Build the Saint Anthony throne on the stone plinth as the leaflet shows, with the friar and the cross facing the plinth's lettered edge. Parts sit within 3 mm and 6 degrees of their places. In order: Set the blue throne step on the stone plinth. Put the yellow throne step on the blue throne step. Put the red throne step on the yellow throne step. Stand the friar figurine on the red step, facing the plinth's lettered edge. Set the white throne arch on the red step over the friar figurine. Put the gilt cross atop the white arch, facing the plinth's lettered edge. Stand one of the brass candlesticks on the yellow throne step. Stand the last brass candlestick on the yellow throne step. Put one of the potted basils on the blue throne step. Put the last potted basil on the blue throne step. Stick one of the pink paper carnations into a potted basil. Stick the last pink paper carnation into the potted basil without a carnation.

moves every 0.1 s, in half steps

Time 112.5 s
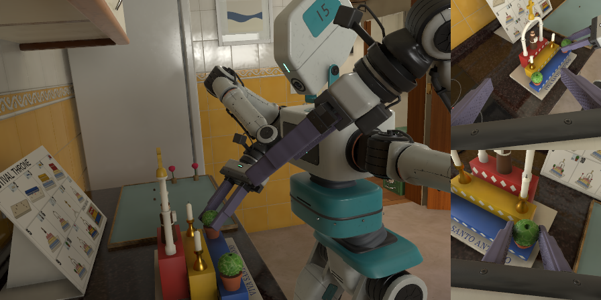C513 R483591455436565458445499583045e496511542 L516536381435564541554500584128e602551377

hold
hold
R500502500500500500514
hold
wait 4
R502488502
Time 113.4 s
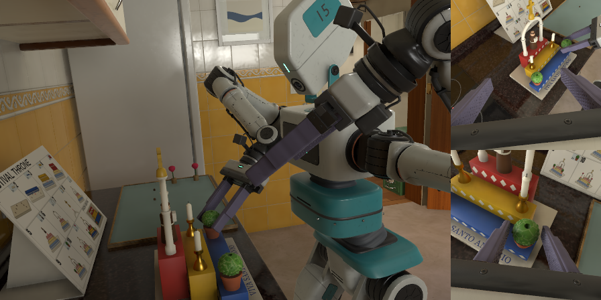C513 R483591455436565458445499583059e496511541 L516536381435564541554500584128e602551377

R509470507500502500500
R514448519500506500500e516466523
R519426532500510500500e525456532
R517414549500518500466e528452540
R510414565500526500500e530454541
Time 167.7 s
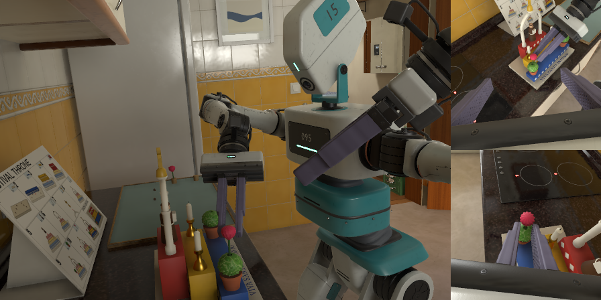C513 R497576407491564424401500512021e490530533 L530536378433564537548500588128e616551380

R499500494
R500500496
hold
hold
R500500500
hold
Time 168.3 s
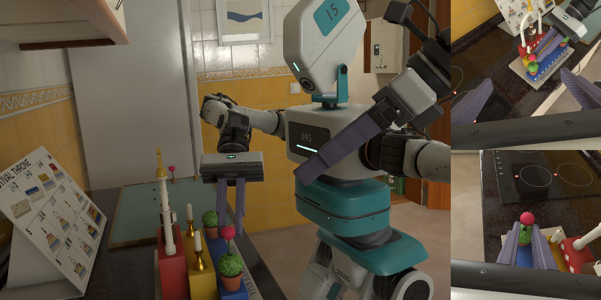C513 R497576406491564424401500512021e491531532 L530536378433564537548500588128e616551380

hold
R500500498
hold
R500500498
R498500498
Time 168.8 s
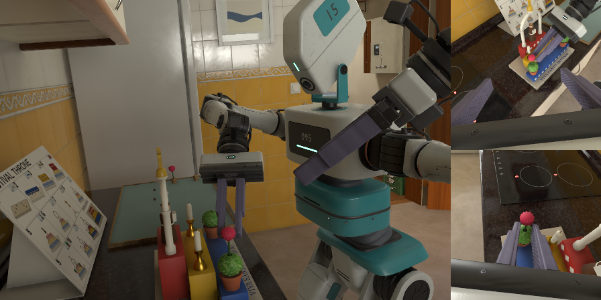C513 R497576406491564424401500512021e491531532 L530536378433564537548500588128e616551380

hold
R500500498
hold
hold
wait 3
R501500506
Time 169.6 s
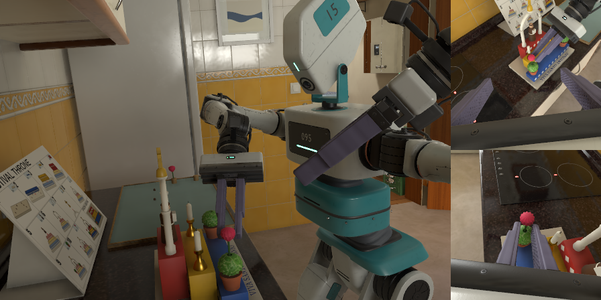C513 R497576406491564424401500512021e491531531 L530536378433564537548500588128e616551380

R502500518
R504500520
hold
R500500502
hold
hold
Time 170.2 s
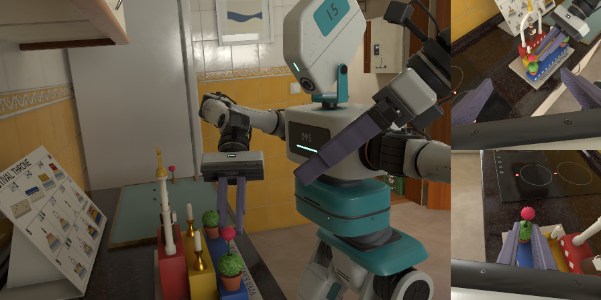C513 R497576409491564424401500512021e490530534 L530536378433564537548500588128e616551380

hold
R499484510
R498466526502502500500
R493450553502506500500
R487446576500514500504
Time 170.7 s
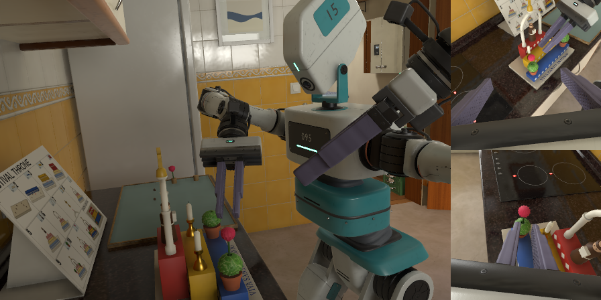C513 R496568417488565425401500516021e489526539 L530536378432564537548500588128e616551380

R478452592500522500500
R475460599500528498500e503448580
R471470599502534498500
R469480597502538498500
R469486595502540498500
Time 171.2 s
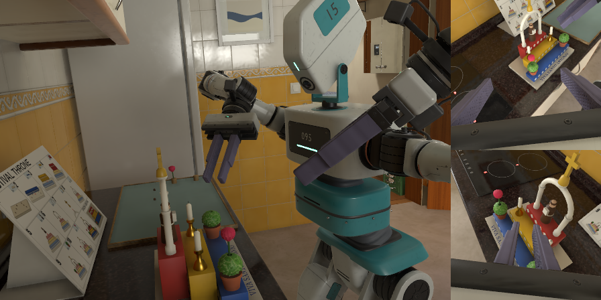C513 R489559443467564431410501544025e490514560 L530536378432564537548500588128e616551380

R469490595502540498500
R469492597502538498500e519472554
R467496597502538498500e519476554
R467500599502540498500e519482550
R465502600502540498500e518486546
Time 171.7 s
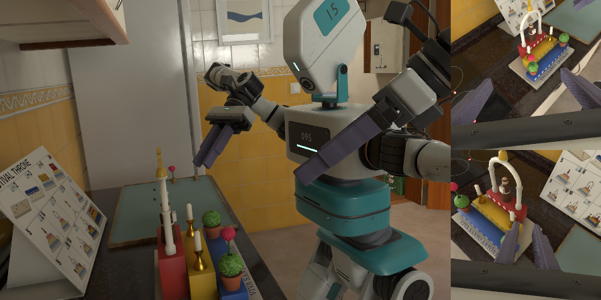C513 R481557470446565447431502573025e494507576 L530536378433564537548500588128e616551380

R465504598502540498500e516490545
R467508599502538498500e516494541
R467510599504538498500e514496541
R467512597502540498500e513498537
R467516597502540498500e511502535
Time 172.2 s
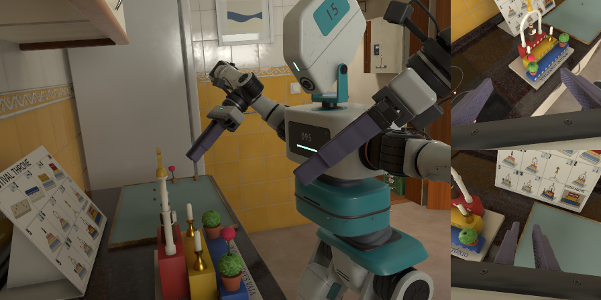C513 R472559496432567469462503592025e498506588 L530536378433564537548500588128e616551380

R467514597502538500500e509504537
R467516599502538498500e509508535
R467518599502540498500e509510533
R469518597502540498500e507512531
R469518597502538500500e505516532
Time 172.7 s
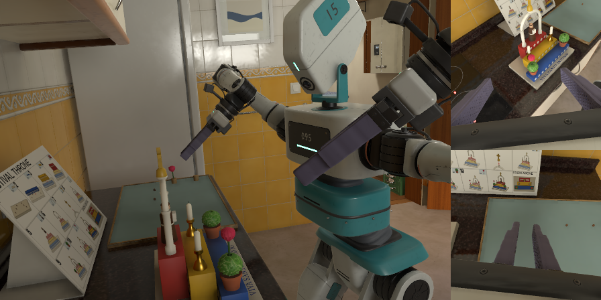C513 R463564523427568496497503600025e501509599 L530536378432564537548500588128e616551380

R471518597502538500500e505518534
R471520597502538498500e505520532
R471520597502540498500e505522532
R473518597502540500500e505524532
R475518597502538500500e505526532
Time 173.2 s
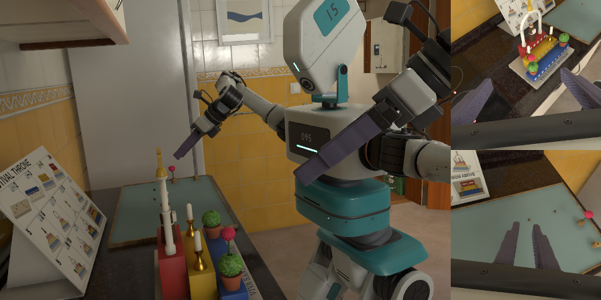C513 R455569550431569522532502595025e502516609 L530536378433564537548500588128e616551380

R475518597500538498500e507526533
R475518597500538498500
R477518597502538500500
R477518597502538500500
R477520597502538500500
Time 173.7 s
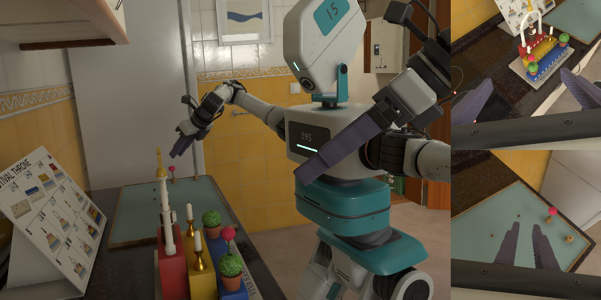C513 R449574576444569545563501577025e504524618 L530536378432564537548500588128e616551380

R475522601502536498500e513530529
R475526603502532498500e519532534
R475532599500524500500e521542536
R474538589500516502500
R480536562500508502500
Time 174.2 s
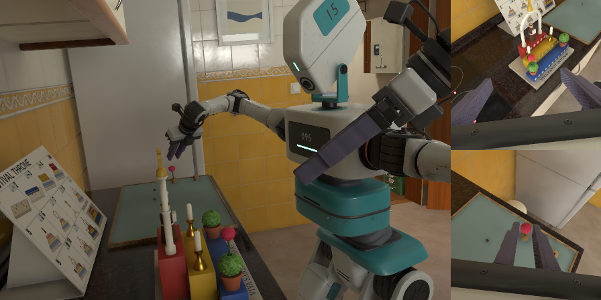C513 R442583602457570557580500560025e509535627 L530536378433564537548500588128e616551380

R487532535e507532513
R493518513502500500500e498522504
hold
hold
R500498500
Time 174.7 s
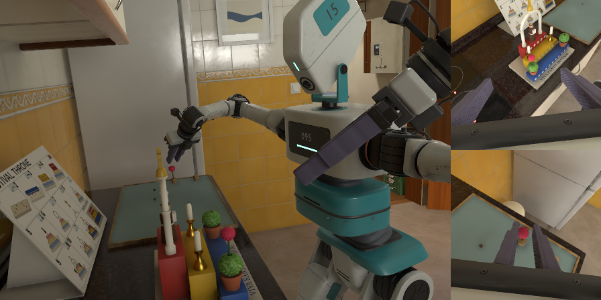C513 R441586605457570558580499560025e510540629 L530536378433564537548500588128e616551380

R498500502
R493510507
R487518511
R485520513
R487520513e500516504
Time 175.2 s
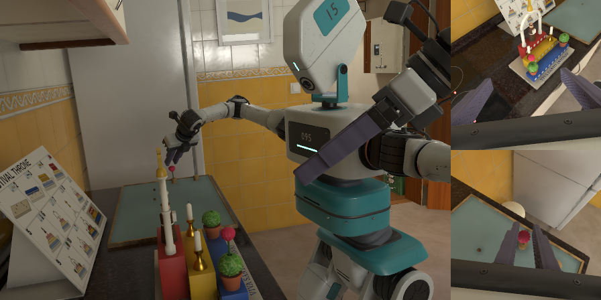C513 R438590608457570558580500560025e510541630 L530536378433564537548500588128e616551380

R493520507
R496518502
R500518502
R502518502
R502522502
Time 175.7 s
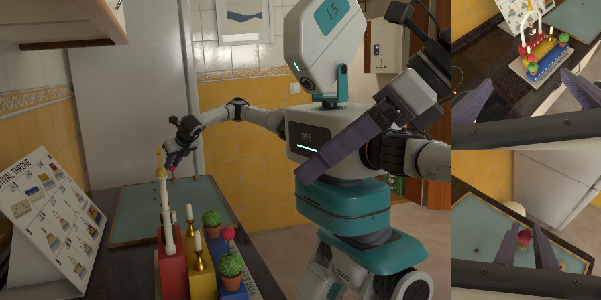C513 R438594608457569558580500560025e510544630 L530536378432564537548500588128e616551380

R502524502
R504526502
R504522502e500514502
R502514502
hold
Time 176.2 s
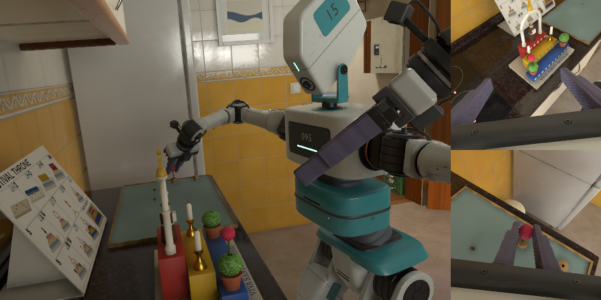C513 R438598609457569558580500560025e511546631 L530536378433564537548500588128e616551380

hold
hold
R500488500
R500474500
R500466496
R503466488
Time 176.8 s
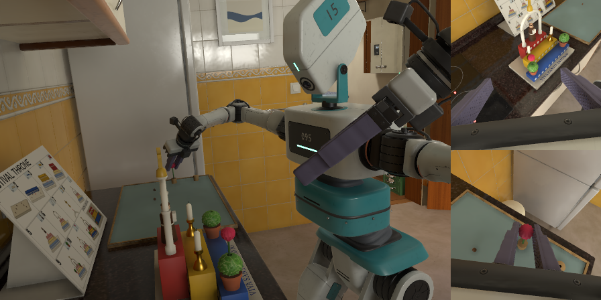C513 R438594608457570557580500560025e511545631 L530536378432564537548500588128e616551380

R509462463500496500500
R514458436500492502500
R520456416500482502500
R523456405500474500500
R521460404500468500500e484462475
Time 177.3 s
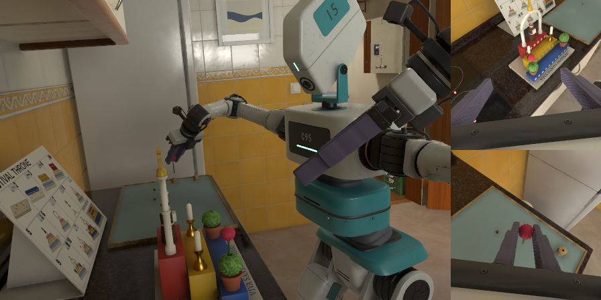C513 R442583591449569551572500570025e505539625 L530536378433564537548500588128e616551380

R519464406500464500500
R520466408500462500500
R519468406500462500500
R521468406500462500500
R521468406498462500500e492468475
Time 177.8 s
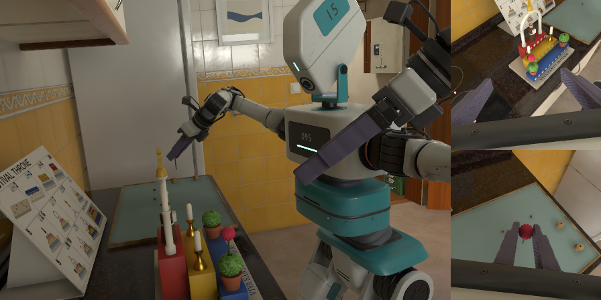C513 R448573565434569531543500590025e502530618 L530536378433564537548500588128e616551380

R521468406498462500500e494466474
R523468405500462500500e493466471
R523470403500460500500e493470471
R523470403500462500500e491472471
R523470405498462500500e493474469
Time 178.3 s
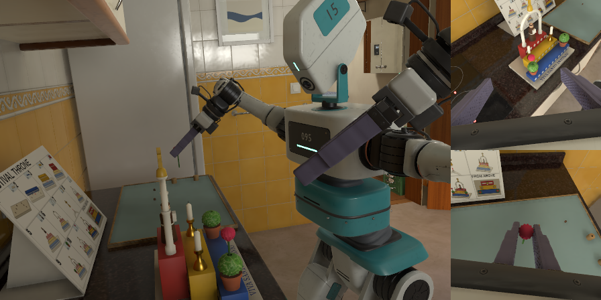C513 R454564539427568506509500600025e499521610 L530536378432564537548500588128e616551380

R525472403498462500500
R525470403500462500500
R525472403500460500500
R527472405498460500500
R529472405498462502500e495482468
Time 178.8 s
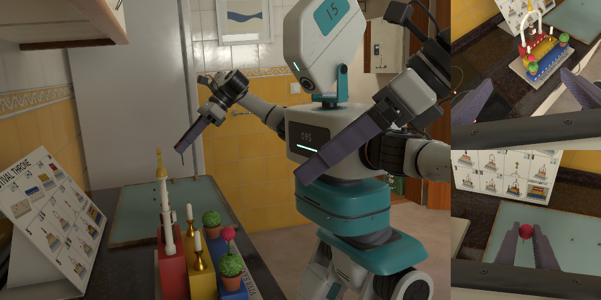C513 R461557513430568480473500596025e497516600 L530536378433564537548500588128e616551380

R529472405498462502500e495482464
R529472403500462500500e491488463
R529474405500462500500e488492461
R531478405498460500500e488496459
R533480405498460502500e486498459
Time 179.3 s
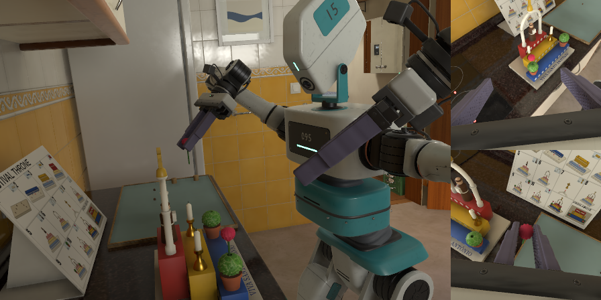C513 R470550487441568456441500581025e494512589 L530536378433564537548500588128e616551380

R535486404498462502500e486500453
R539496402498464500500e485504445
R543510402500464500500e484508441
R544530410500470500500
R539548424498480500500
